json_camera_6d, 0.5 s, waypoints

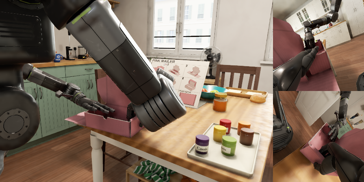R 7 138 830, 8 93 37, -92 -8 38, 16, tips 16 34 124, 21 67 125, 4 65 125, -13 62 122, -27 62 109. L -195 145 913, 30 93 -21, -84 36 41, 28, tips 55 -104 75, 26 -140 101, 4 -154 101, -17 -145 98, -40 -122 86. Base. Camera 353, 1 -97 -22
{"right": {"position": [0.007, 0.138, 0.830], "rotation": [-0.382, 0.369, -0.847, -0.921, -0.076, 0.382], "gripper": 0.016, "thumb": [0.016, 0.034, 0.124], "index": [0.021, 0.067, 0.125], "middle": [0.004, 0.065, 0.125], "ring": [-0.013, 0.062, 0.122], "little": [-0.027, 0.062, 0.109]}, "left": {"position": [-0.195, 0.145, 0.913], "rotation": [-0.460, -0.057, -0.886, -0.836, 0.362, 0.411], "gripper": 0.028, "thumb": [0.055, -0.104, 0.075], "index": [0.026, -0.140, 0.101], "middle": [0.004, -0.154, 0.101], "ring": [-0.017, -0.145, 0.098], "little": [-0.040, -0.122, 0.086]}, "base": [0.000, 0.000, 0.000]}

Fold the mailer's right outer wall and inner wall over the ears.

{"right": {"position": [0.007, 0.138, 0.830], "rotation": [-0.382, 0.368, -0.848, -0.921, -0.076, 0.382], "gripper": 0.001, "thumb": [0.015, 0.040, 0.122], "index": [0.021, 0.065, 0.124], "middle": [0.004, 0.064, 0.125], "ring": [-0.013, 0.062, 0.122], "little": [-0.027, 0.062, 0.109]}, "left": {"position": [-0.192, 0.151, 0.920], "rotation": [-0.470, 0.034, -0.882, -0.817, 0.363, 0.449], "gripper": 0.027, "thumb": [0.054, -0.104, 0.075], "index": [0.026, -0.140, 0.100], "middle": [0.004, -0.153, 0.102], "ring": [-0.017, -0.144, 0.098], "little": [-0.040, -0.122, 0.085]}, "base": [0.000, 0.000, -0.001]}
